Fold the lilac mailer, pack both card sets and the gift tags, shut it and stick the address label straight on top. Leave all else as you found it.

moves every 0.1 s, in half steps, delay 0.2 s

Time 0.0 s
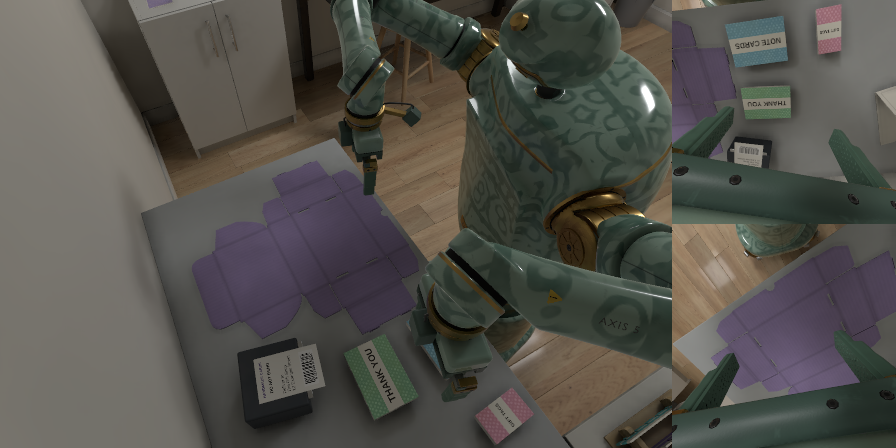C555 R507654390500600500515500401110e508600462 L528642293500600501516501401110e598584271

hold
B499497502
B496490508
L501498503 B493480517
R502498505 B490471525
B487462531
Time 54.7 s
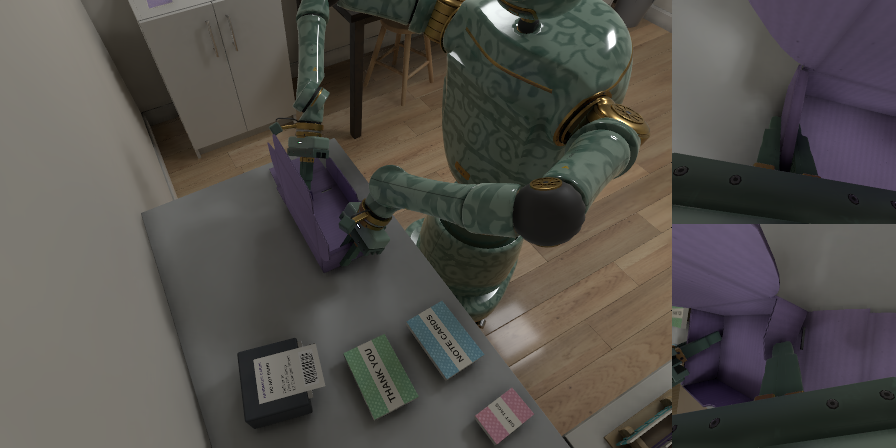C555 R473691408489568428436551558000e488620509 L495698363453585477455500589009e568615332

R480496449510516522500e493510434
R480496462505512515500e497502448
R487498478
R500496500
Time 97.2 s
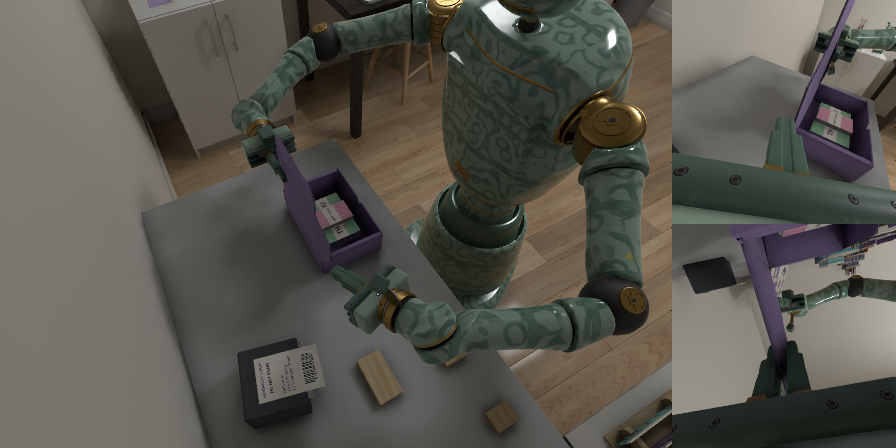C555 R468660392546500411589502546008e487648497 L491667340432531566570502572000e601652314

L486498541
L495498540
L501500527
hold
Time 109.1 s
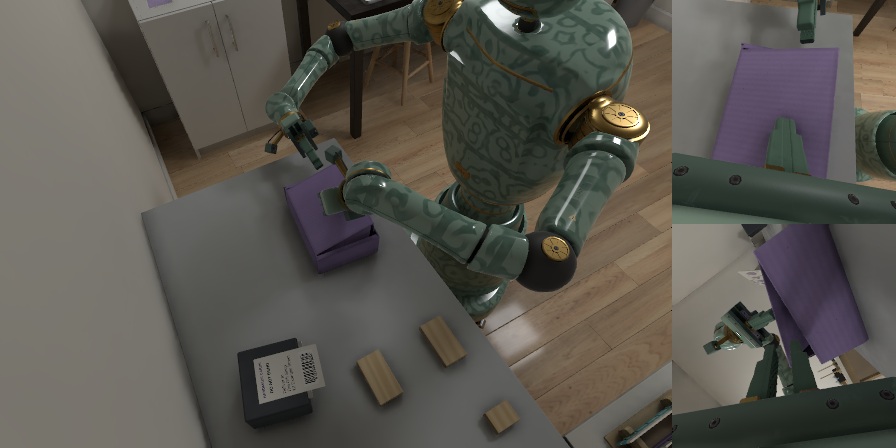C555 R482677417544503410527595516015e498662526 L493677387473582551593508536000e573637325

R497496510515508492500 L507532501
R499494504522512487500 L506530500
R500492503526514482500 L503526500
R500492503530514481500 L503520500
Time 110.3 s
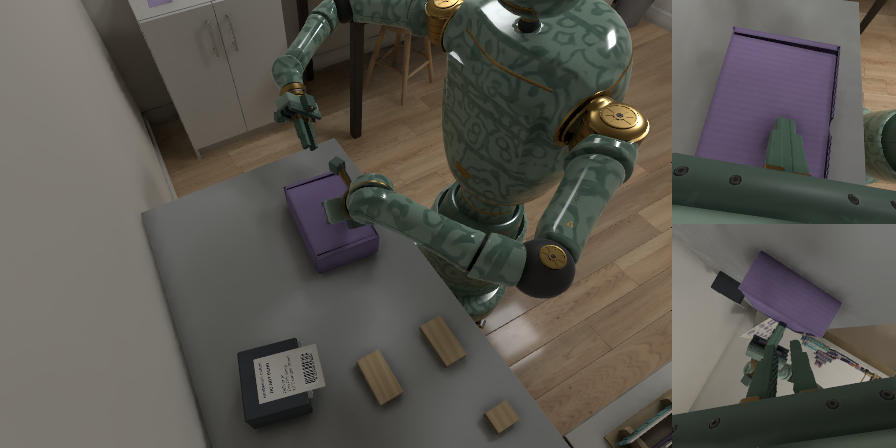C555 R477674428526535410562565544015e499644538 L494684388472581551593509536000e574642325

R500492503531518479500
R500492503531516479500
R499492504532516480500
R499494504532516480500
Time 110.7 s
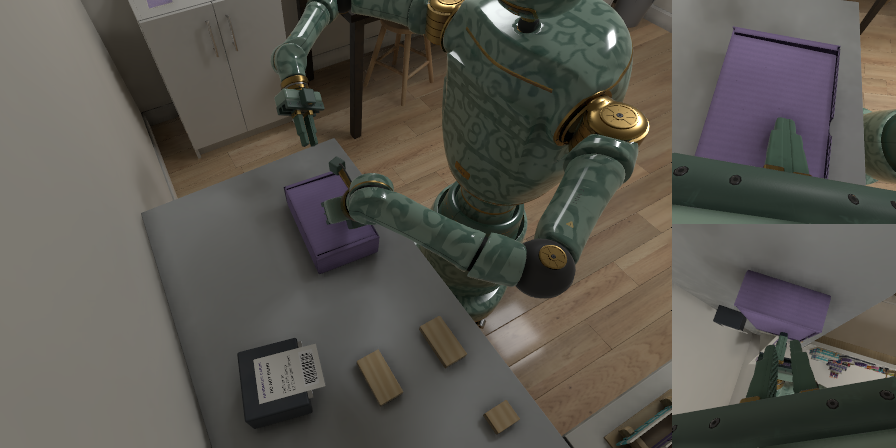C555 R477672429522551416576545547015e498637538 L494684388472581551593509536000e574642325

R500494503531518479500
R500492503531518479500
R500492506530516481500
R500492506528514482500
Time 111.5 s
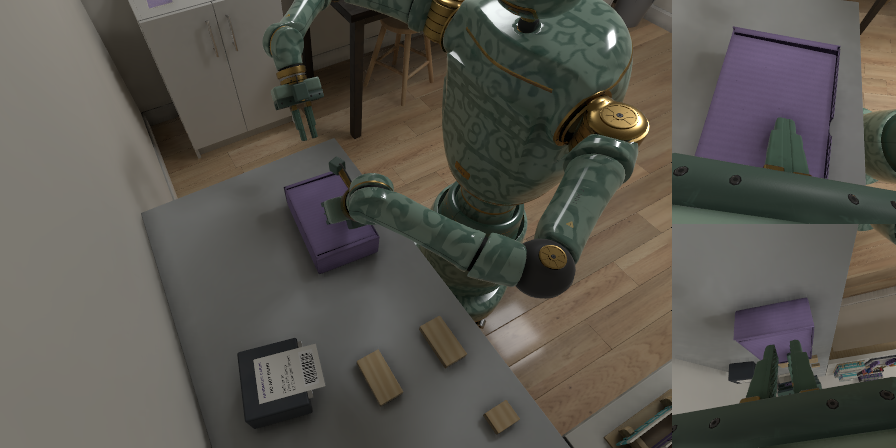C555 R477669431523575438592503538015e494626530 L494684388472581551593509536000e574642325

hold
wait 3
R500500497
hold
hold
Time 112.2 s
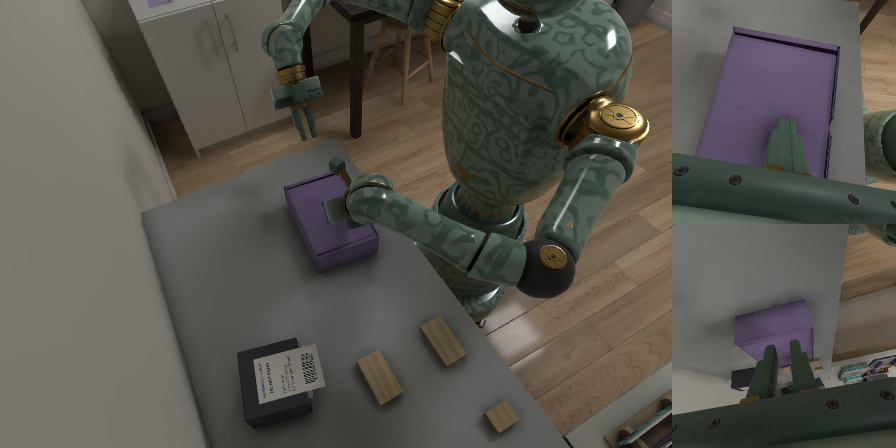C555 R477669431523577441593500536015e494625529 L494684388472581551593509536000e574642325

R500500500
hold
L503498497
L505480494500500497500
L509460487504496498500
L513450482507492498500
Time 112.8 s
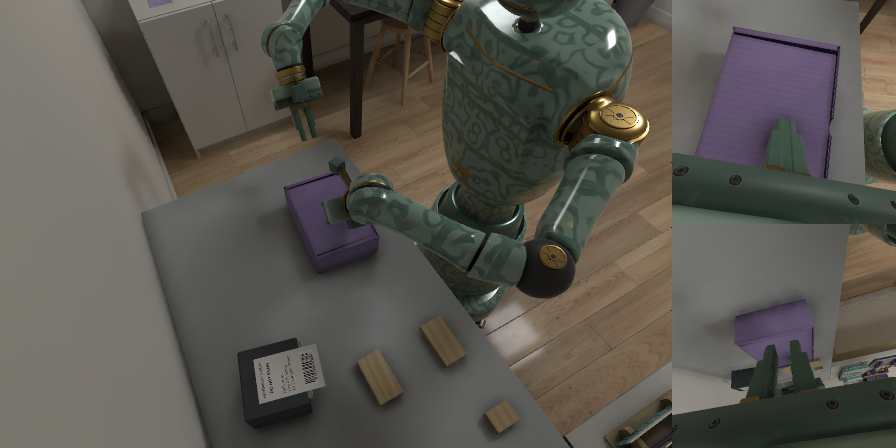C555 R477669430523577441593500536015e494625528 L494684388472581551593509536000e574642325

L515460479512486495510
L517476477519480493507
L522486471526474491508
L526488467532468490500e557520473
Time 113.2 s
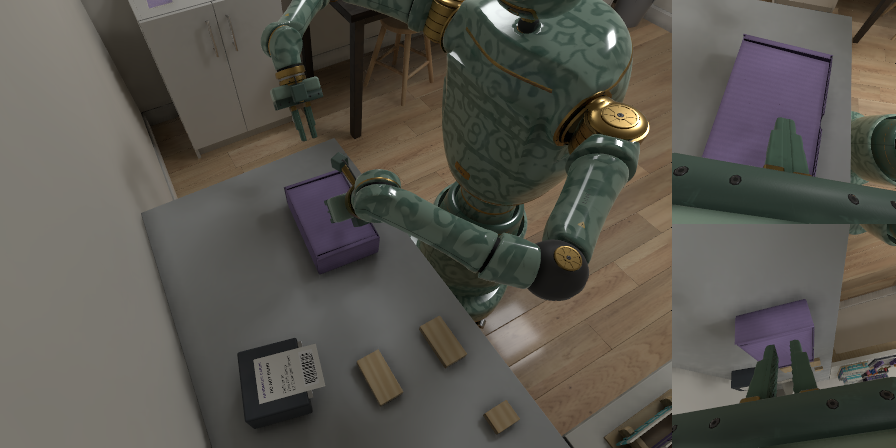C555 R477669430523577440593500536015e494625528 L496676384471580553591505542000e578639322

L528490464534464487503
L530490462537464487500
L531492461537464487504
L529492459537462487500
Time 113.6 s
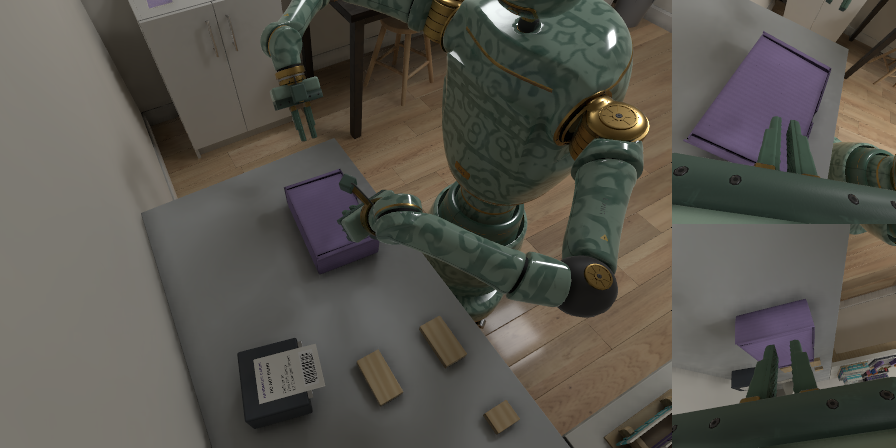C555 R477669430523577440593500536015e494624528 L500674378465571561581491557009e589643317

L528490461537462487503
L530490462537462487500
L530490462537464487503
L528490461537464487500
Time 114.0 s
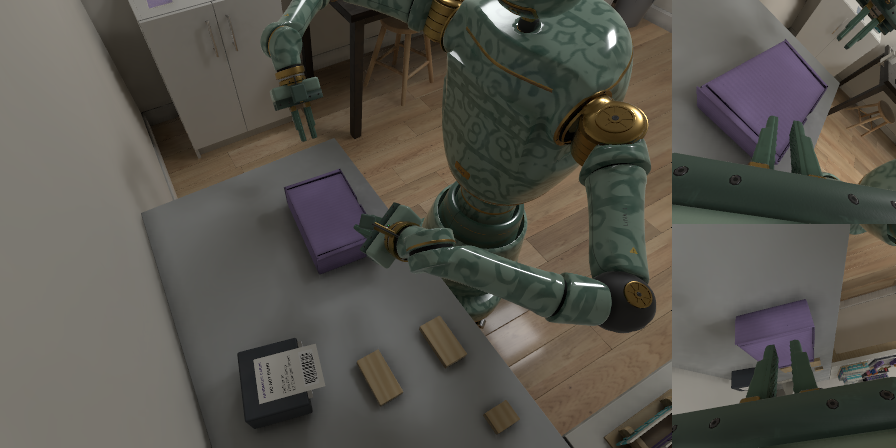C555 R477669430523577441593500536015e494625528 L507672369452556567558463572016e604648313

L527490460537464487503
L528490461536462486500
L525490458536462486503
L520492454536462489500
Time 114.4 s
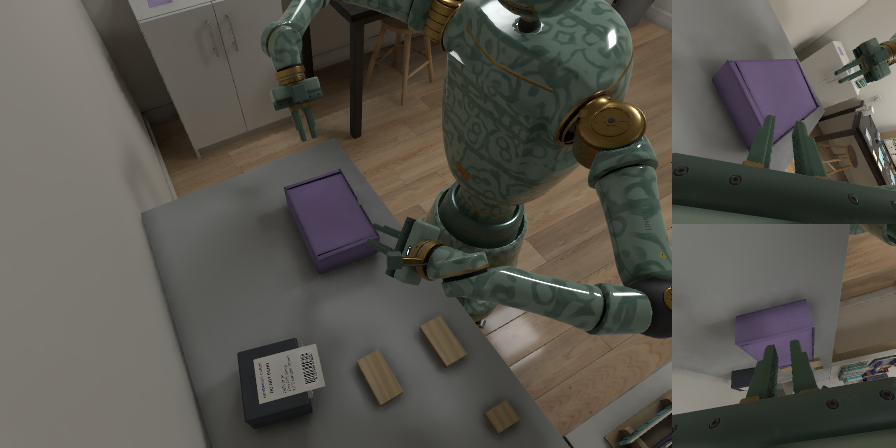C555 R477669430523577441593500536015e494625528 L512670361439543566534439571022e618649311

L511496444536462489503
L502496436536462489500
L488498427537464487500
L475502415537462487500
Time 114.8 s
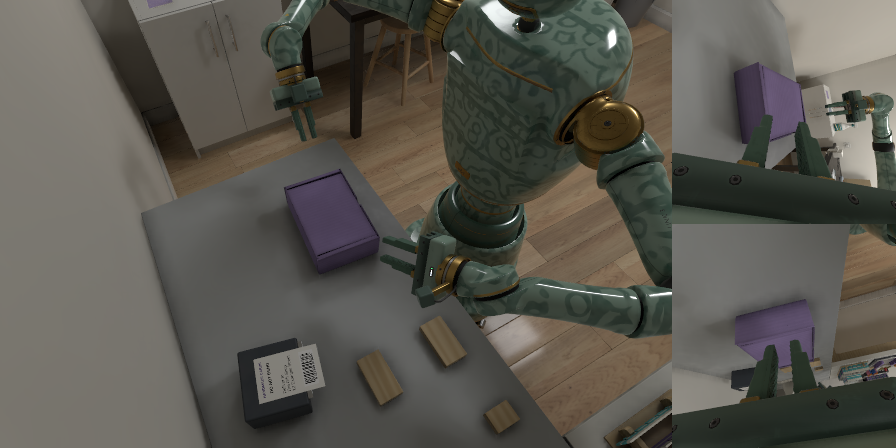C555 R477669430523577440593500536015e494625528 L516668352427535559512422561028e631647312

L463506405534462487503
L455508401533466489500
L448510398532468490500
L445510398530468489500
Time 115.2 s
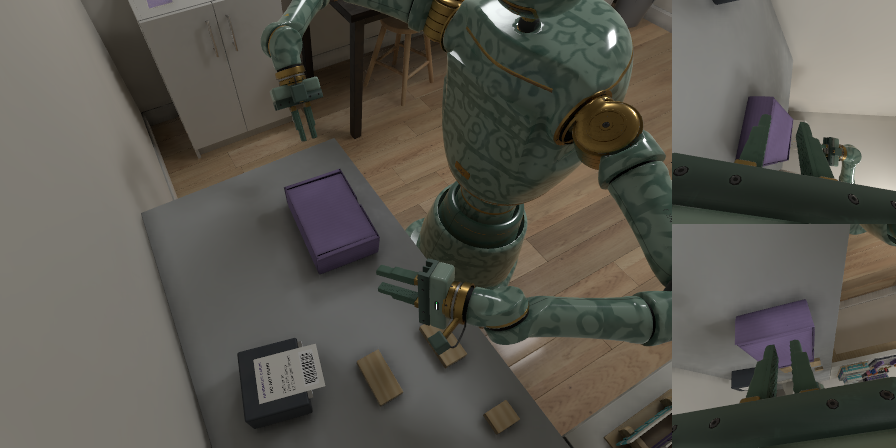C555 R477669430523577441593500536015e494625528 L512669334415528544488407535031e632648312

L444510400528468489500
L445510404526468491500
L455510420523474491503
L467506437518480494500
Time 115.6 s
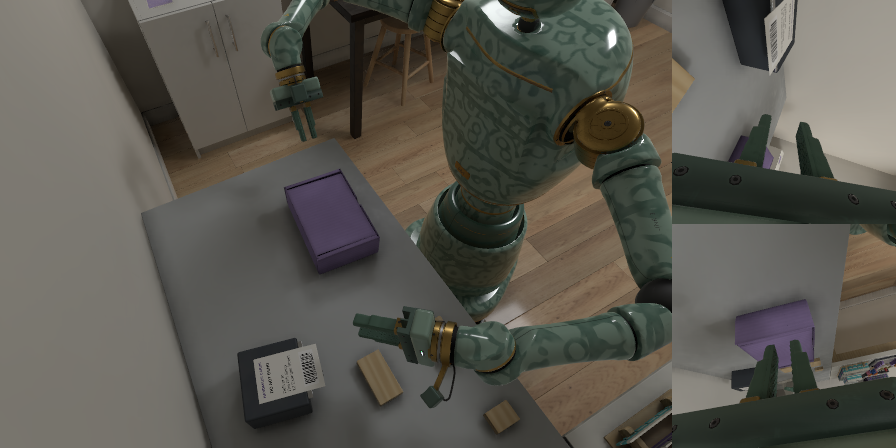C555 R477669430523577441593500536015e494625528 L500671312409527530475404510031e622651312

L480502462511488496500
L492500485
L497498497498498499500
hold
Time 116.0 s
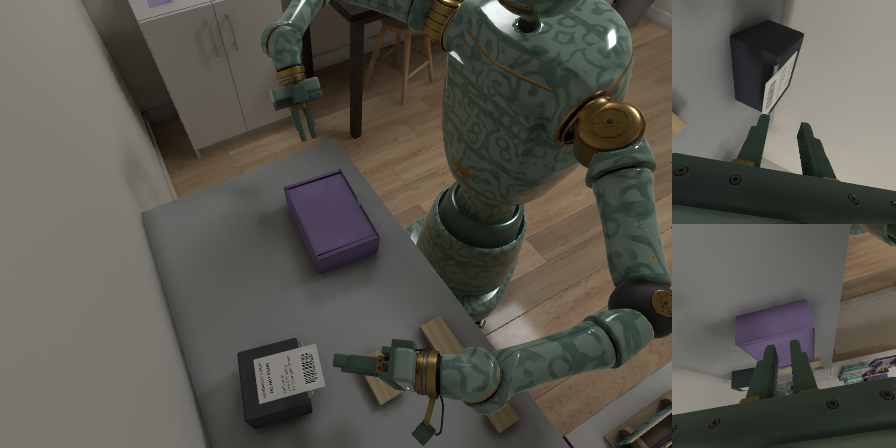C555 R477669430523577441593500536015e494625528 L493673299406528521470405492034e614652312

hold
hold
hold
L490516505500500500495
L478534510500500500491
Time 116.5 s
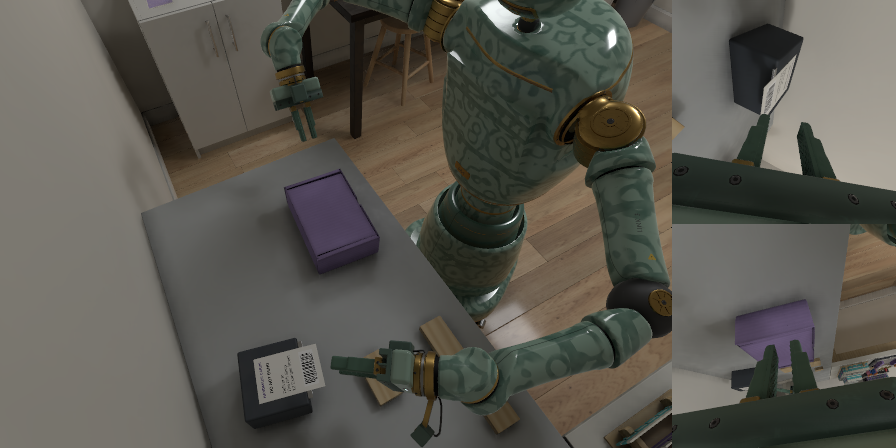C555 R477669430523577441593500536015e494625528 L493673299406528520470405493034e613652312

L467544514
L466538513
L466528513
L468514510
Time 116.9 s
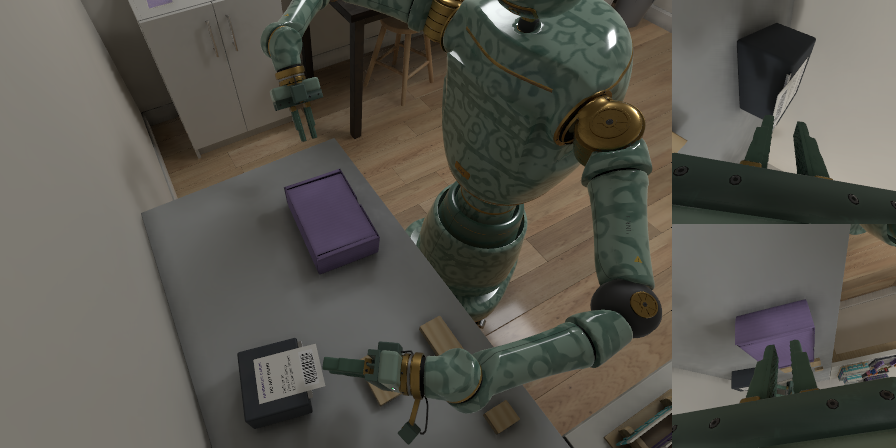C555 R477669430523577441593500536015e494625528 L489679301406528520470405492025e609655313

L480504504
L493500502
hold
L502498501500500500476
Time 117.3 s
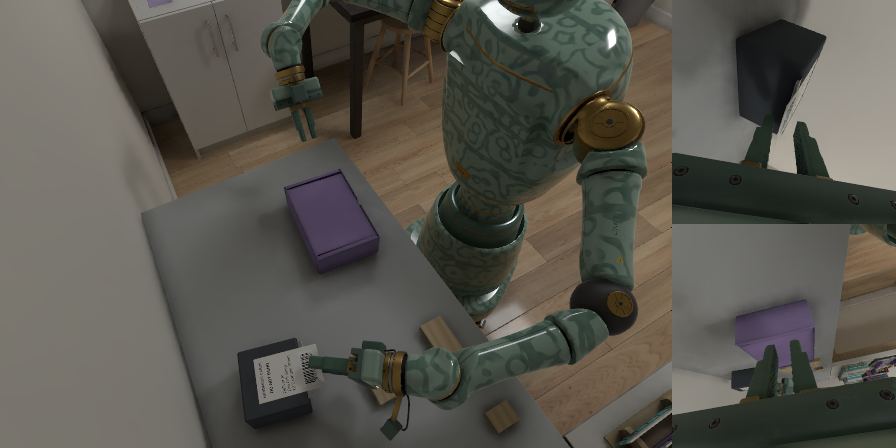C555 R477669430523577441593500536015e494625528 L482683302406529520469405493025e602658315

hold
hold
hold
hold
hold
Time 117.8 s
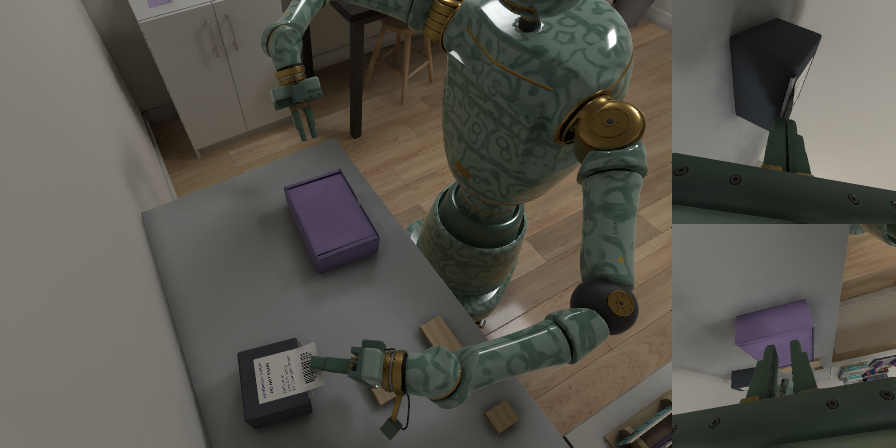C555 R477669430523577440593500536015e494624528 L482681303406528520471405493000e602658315

hold
L509494502
L517476504
L526454509e534460482
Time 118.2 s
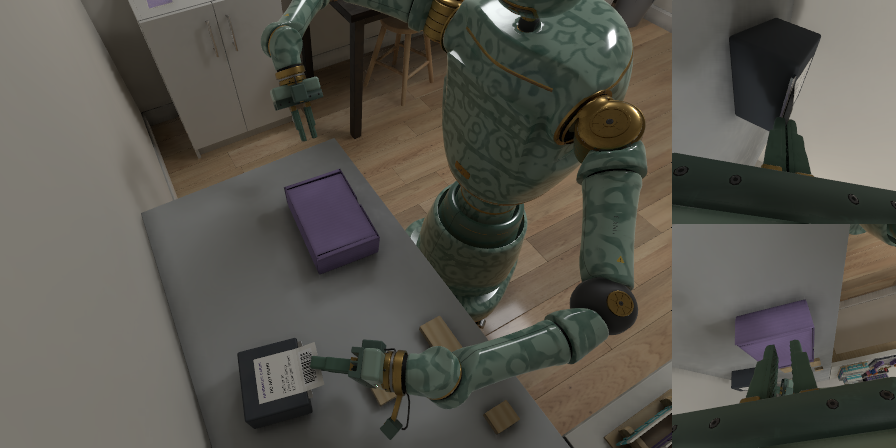C555 R477669430523577441593500536015e494625528 L482681303406527520471405493000e602658316

L532440512500500500500e537456481
L527448521
L521462531500498503500
L519474545499498504500
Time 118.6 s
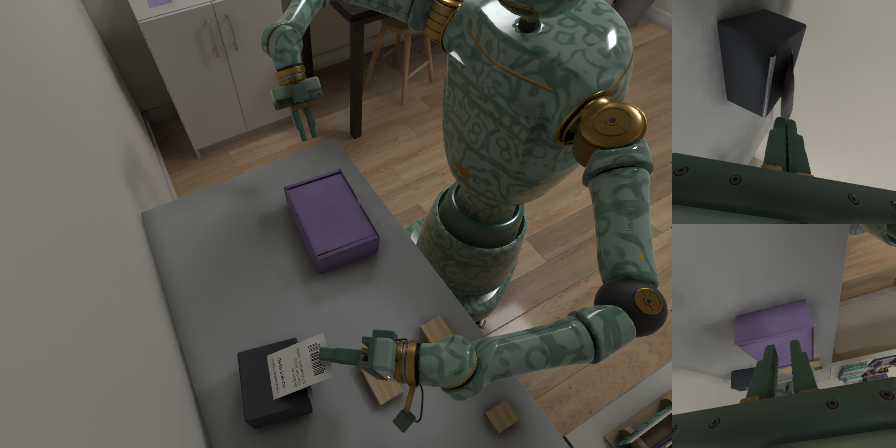C555 R477669430523577441593500536015e494625528 L487672304406528520470405493000e608652313

L519484555499498504500
L516492555499498504500
L511496549499498504500
L509496545497498503500
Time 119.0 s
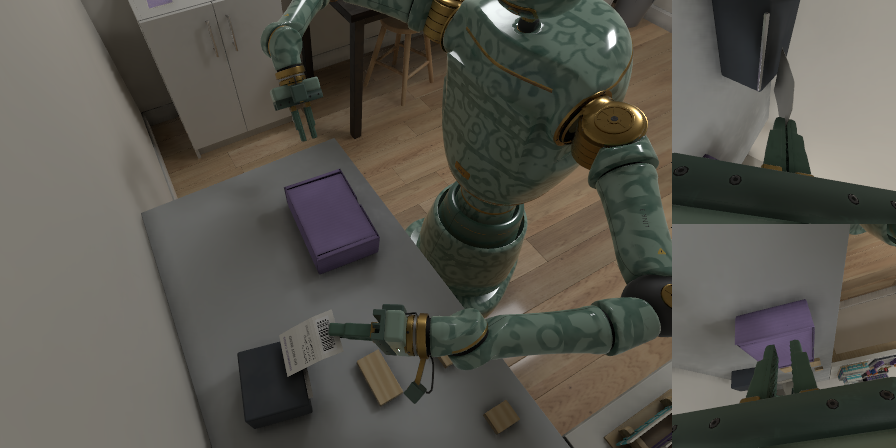C555 R477669430523577441593500536015e494625528 L491668314405526518473404493000e615646311

L509496547499498504500
L511494552500498506500
L513496559500498506500
L515498560499498504500
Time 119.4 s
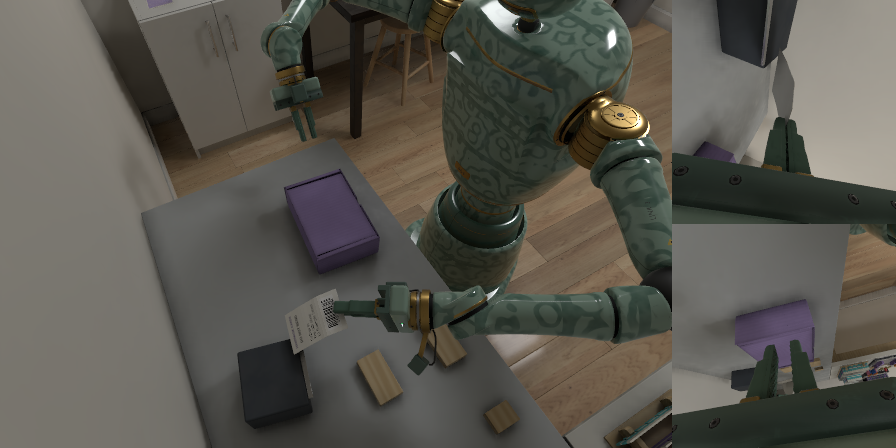C555 R477669430523577441593500536015e494625528 L492667322404523516475403494000e617638310

L515500568497496503500
L517500582497496503500e485482503
R501500498500500500497 L516500598496496505500e477506502
R501502483504500501500 L516506605499494504500e467520501
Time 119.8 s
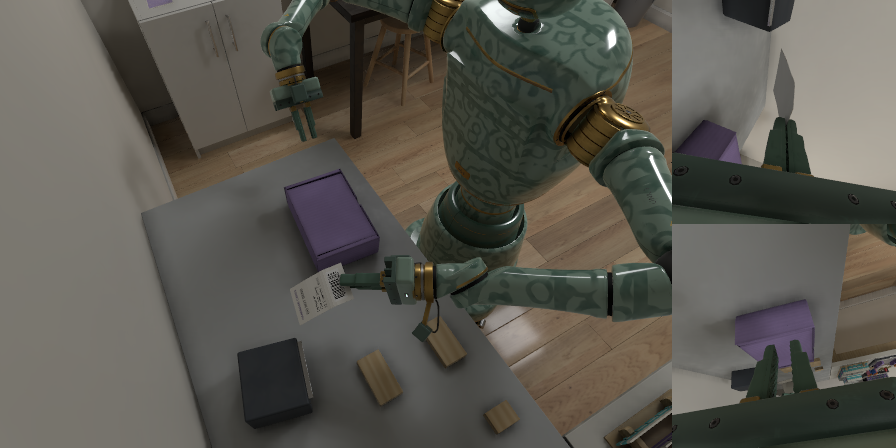C555 R477669430523577441593500536015e494625528 L495666334403520514479402494000e614626310

R503506463510498503496 L511506607499494504500
R501510440517498504500 L506504605
R502514423522498505500 L503508608499496502500
R503514416523498507500 L500510605e409520527
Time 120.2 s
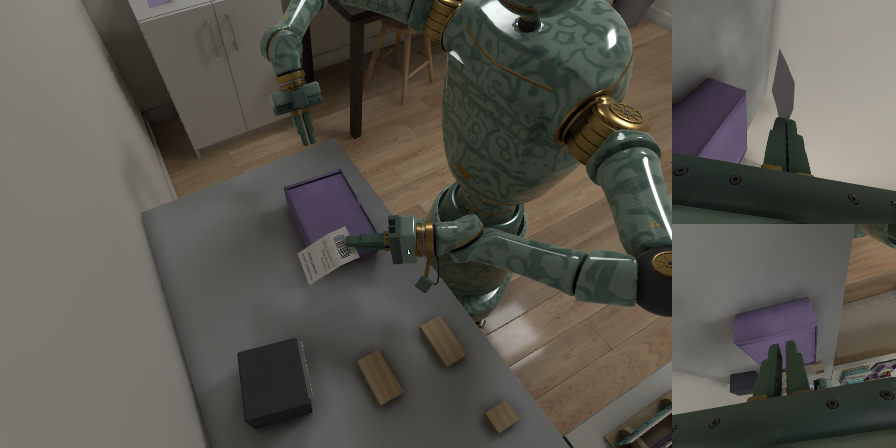C555 R477670425523580445593499537007e492623524 L499667358402516510483402494000e607628311

R502514420522498508493 L497510605500496500500e402522535
R502510439518500507500 L495510601500496500500e401526542
R501506459512500505500 L497510592
R500502482 L497508571500498500500
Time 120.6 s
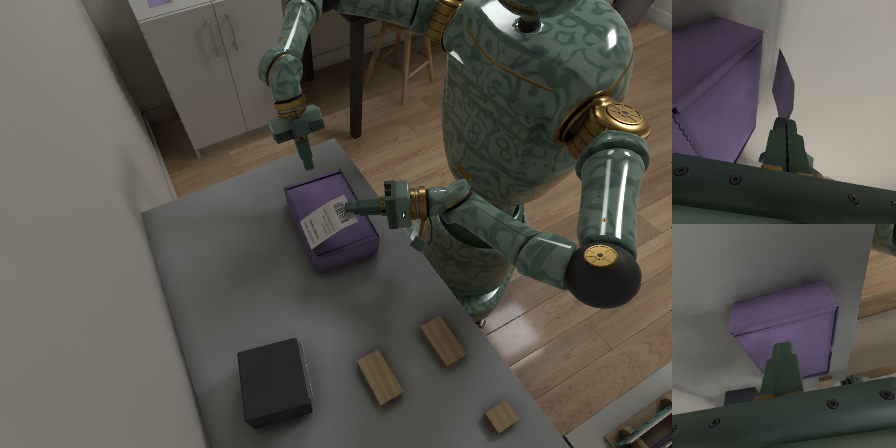C555 R478673408520589459592497538000e488619502 L498669380402516507483402494000e589631316

L498504548
L499500526
L501498508
hold
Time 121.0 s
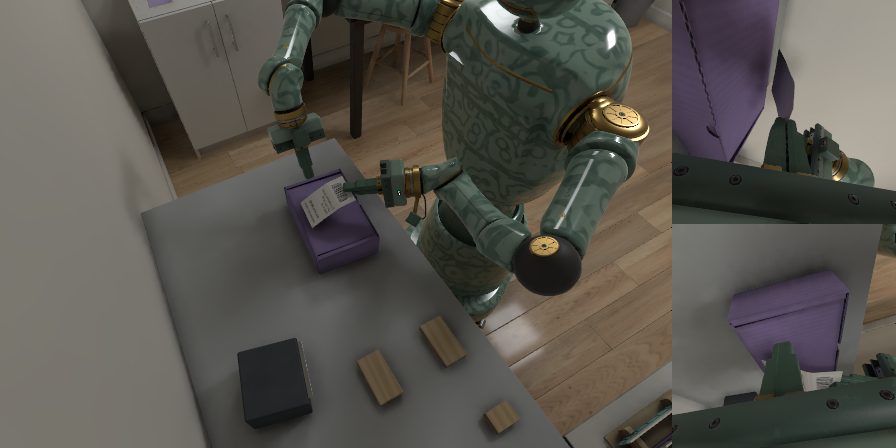C555 R477674405519591462592496538000e488617494 L498671394401516506483402493000e575638324

hold
hold
hold
R502498501
hold
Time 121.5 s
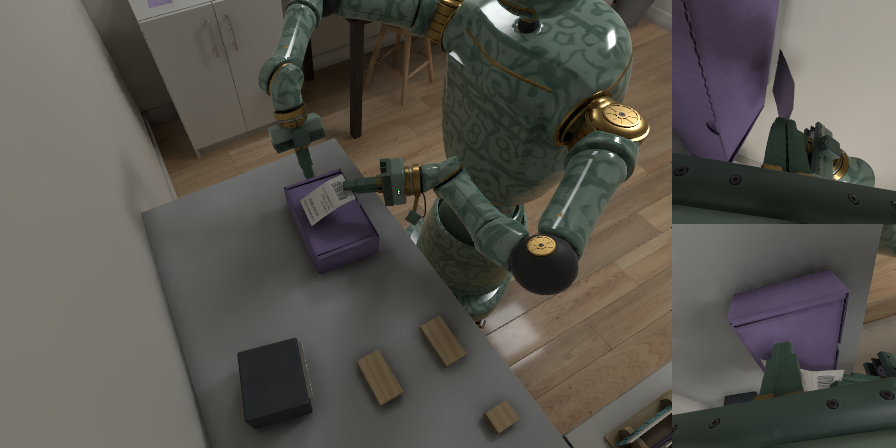C555 R477674405519591462592496538000e488617494 L498670394401516506484402493000e574638325

hold
R503500500e501494496 L501502498
R509502484 L501516498
R517504465 L503532497
R525508445 L505542497e499526504
R529512435 L505542497e498524506
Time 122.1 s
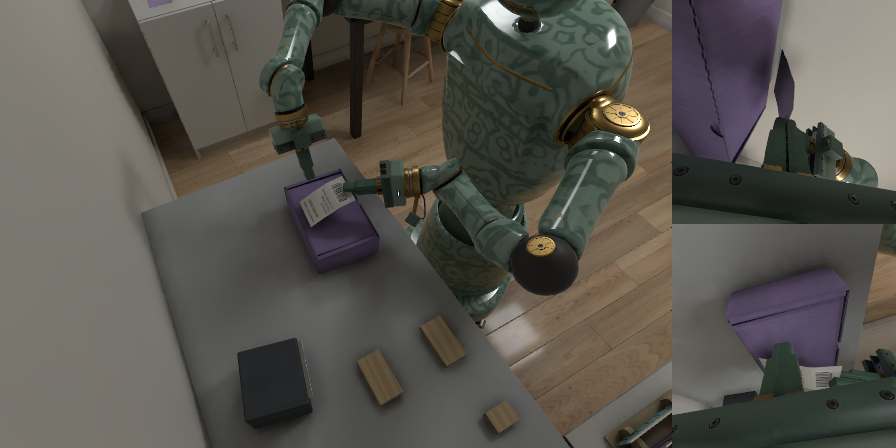C555 R479674403519591462592497538000e488617493 L498673394401516506484402493000e574639325

R528516440 L506536500e498522506
R525522453 L504528501
R521530466 L503516503
R519536477
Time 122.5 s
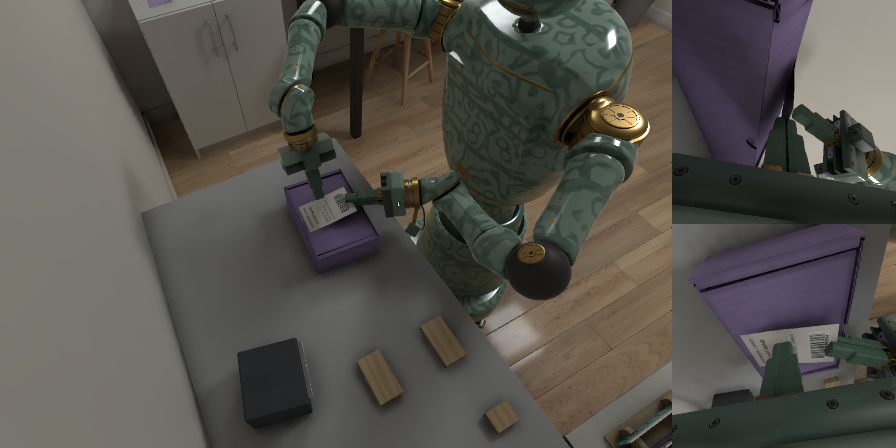C555 R483677392519591462592496538000e489618482 L499680393401516506484402493000e574644325

R513532488
R507524495 L502498501
R505526497
hold
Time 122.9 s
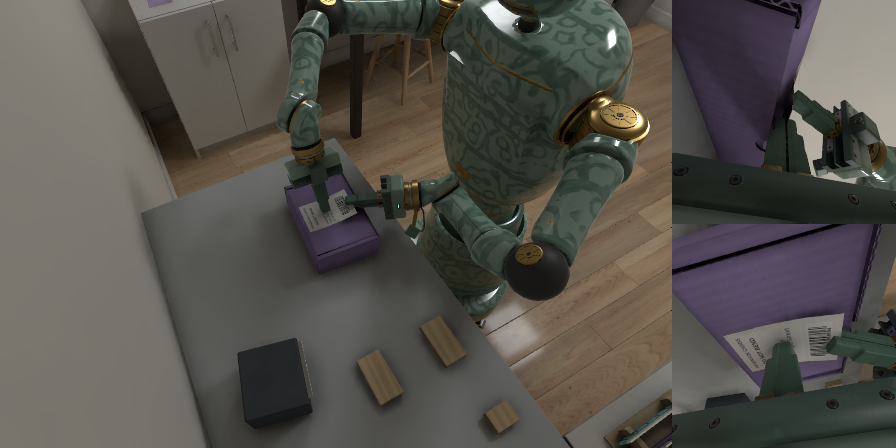C555 R486682387519591462593497538000e489621477 L499682393402517506483402493000e574645325

L502496501500500503500
hold
hold
R505516497 L499490502500500503513
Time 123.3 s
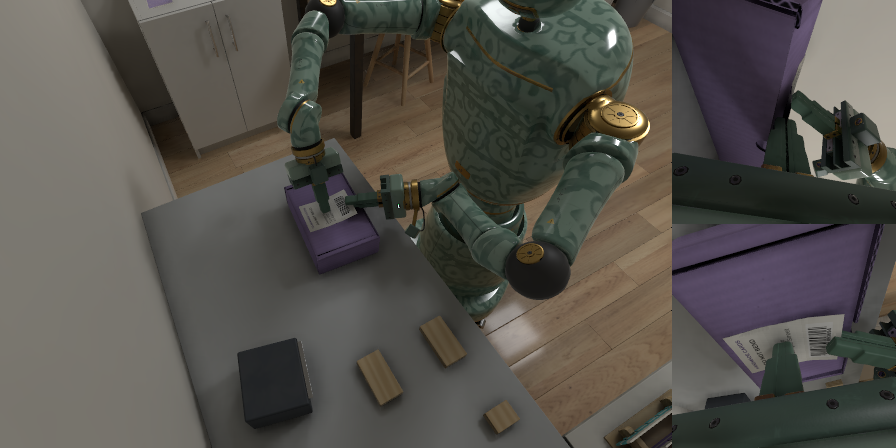C555 R486682387518590462593497538000e489621477 L499683393402517506482402493000e574645325

R505512497 L502484501
R505510497 L518490500
L535494499
L549492497
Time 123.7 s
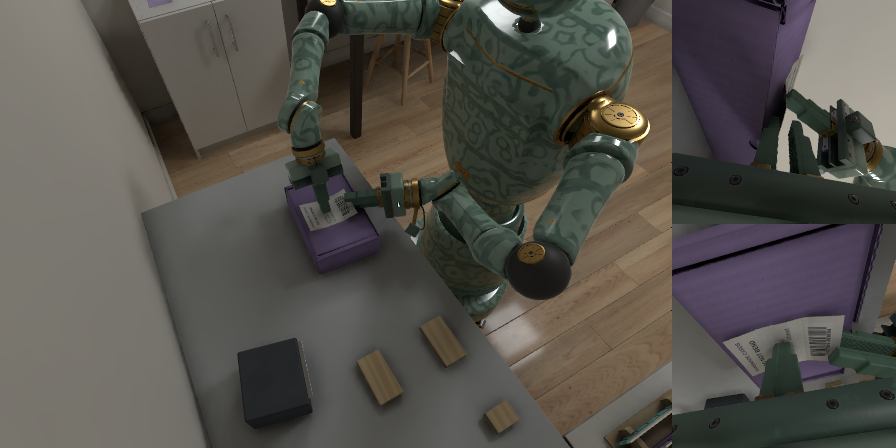C555 R487682386519591462593497538000e489621477 L499681393402517505483402493013e574645325

L549492495499502502504e526502485
L536490486499504502500e530484481
R500506500 L526486475500508500507e539466473
R502496501502500501500 L524476457500514500500e572450459
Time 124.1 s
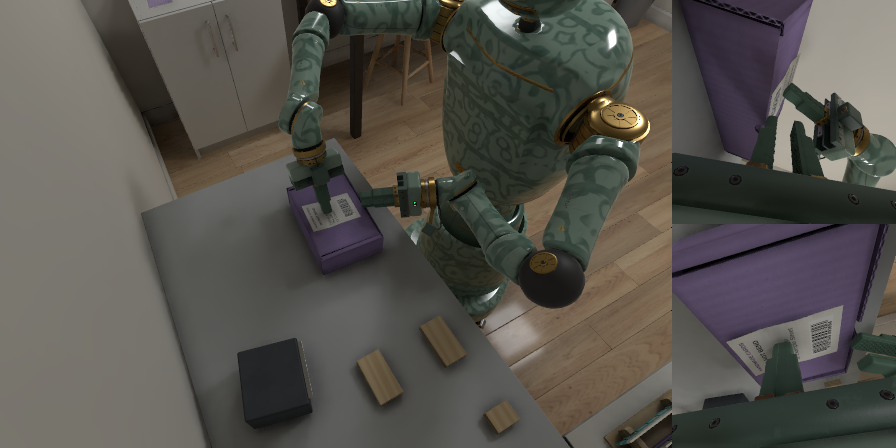C555 R487682386519590462592497538000e489622477 L508680392401516506484402494017e579646322

R503484503500500503500 L525468443502518501509e611450447
R507478504499500504500 L530460431502524501500e653464449
R512482505497500503540 L535456425502526501510e676480463
R510494503499500502540 L536452420502528501500e675484483
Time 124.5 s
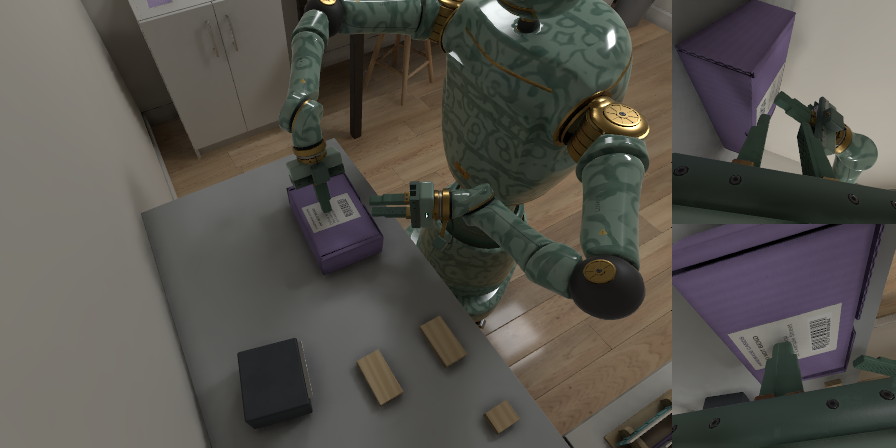C555 R487681386518591462592497538000e489620477 L512675384402516515483402495033e593637314

R507504504499500502540 L532456425500528500500e649492501
R505506504500500500527 L522474453e594512507
R500502503 L511492481e540516505
L503502500501502498500e512518502
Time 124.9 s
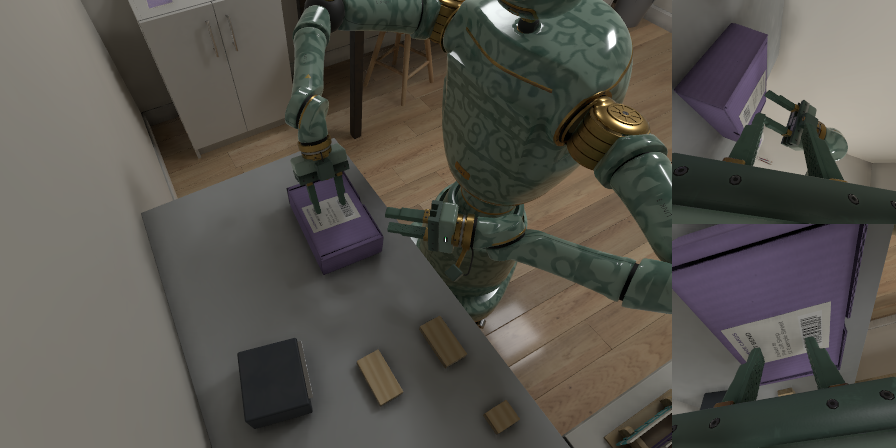C555 R489680387516591461593500538062e489619478 L520666366407516534483401499043e627634310

Le506522502
Le506522502
L503498500500500500508e509518502
R502504501 L510488482500508500500e529508506
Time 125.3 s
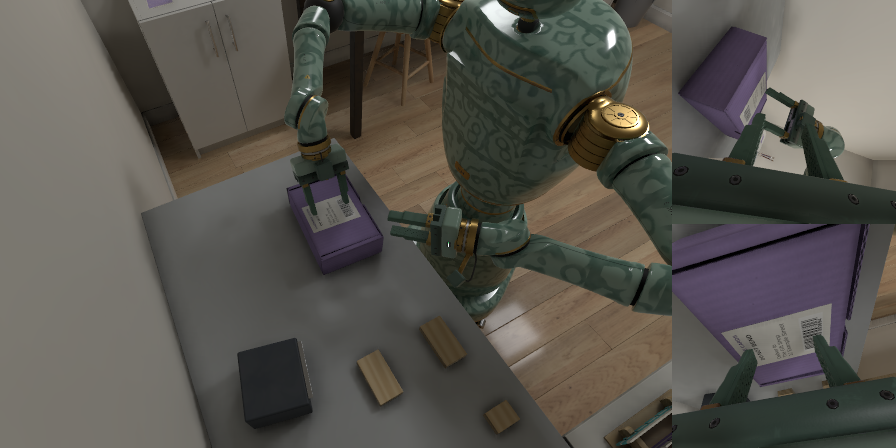C555 R489680387517591461593499538066e489619479 L520666365408516536482402498043e633638311

R502512501 L519476459500516500500
R503516500 L523470449499518502504
R503514500 L519476459498514499500
R500510500 L512482473500510500500
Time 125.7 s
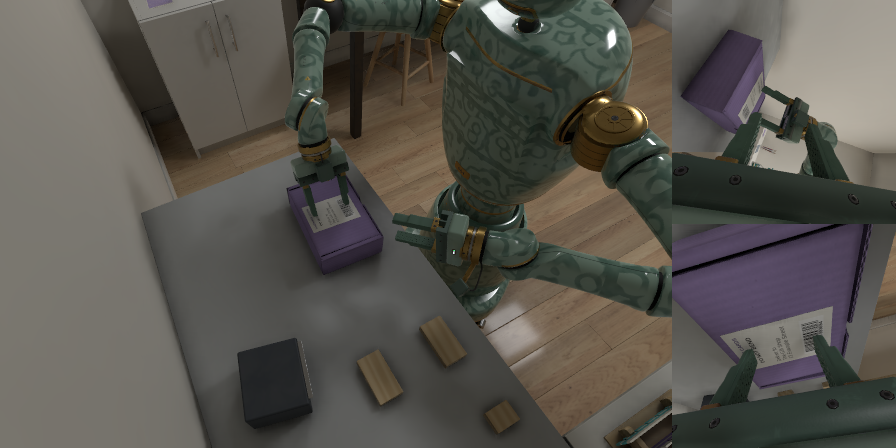C555 R489682387517591461593499538066e489620479 L523663360410516542482402500056e639640312

hold
R500510500500500503500
R500510500497500510500
R502508501495500512500
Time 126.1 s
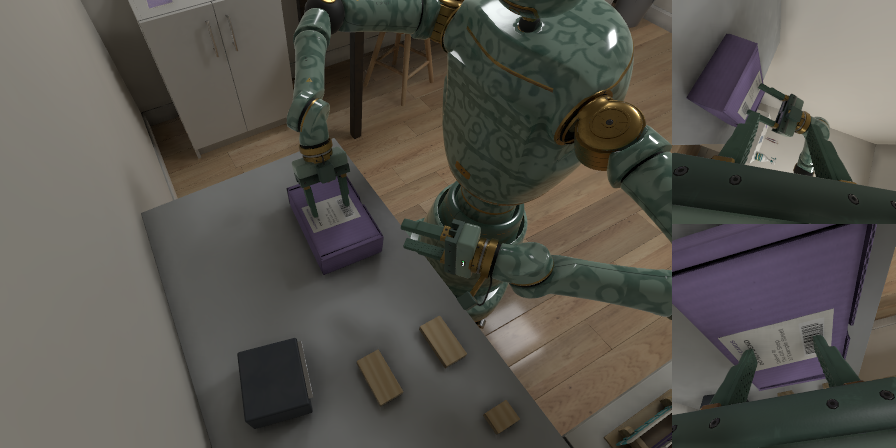C555 R489682387516590461593500538065e489620479 L525660355413516547482402501055e644639314

hold
hold
hold
R500490500
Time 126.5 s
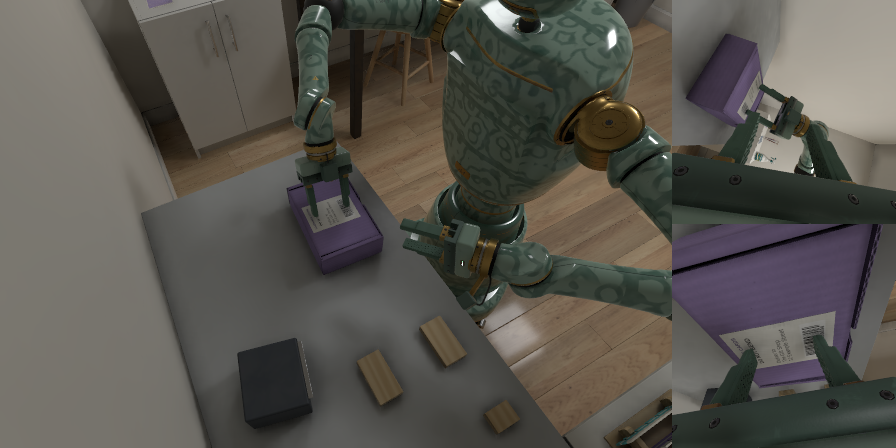C555 R489682387510590458592507538065e489619480 L525660355413516547482402501055e643639314

R500472503
R498454509
R496450520
R491456535
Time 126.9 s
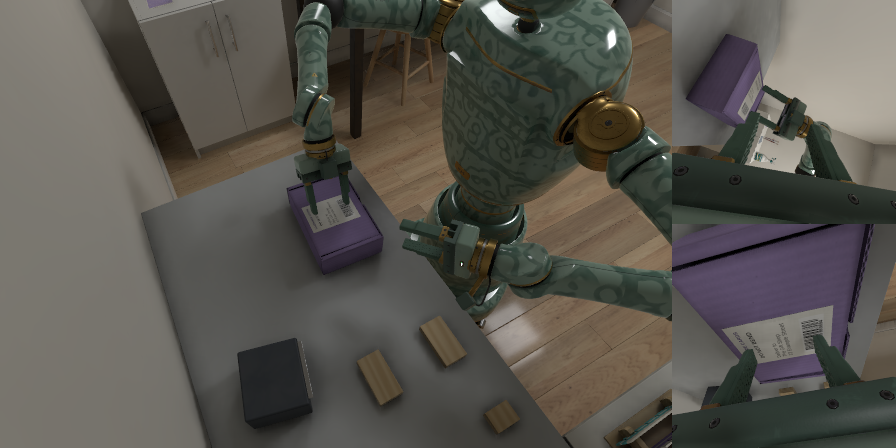C555 R489679387511590459592506538066e489618480 L525660355413516547482402501055e643639314

R488464551
R483466572
R480462591
R478462600502500501500
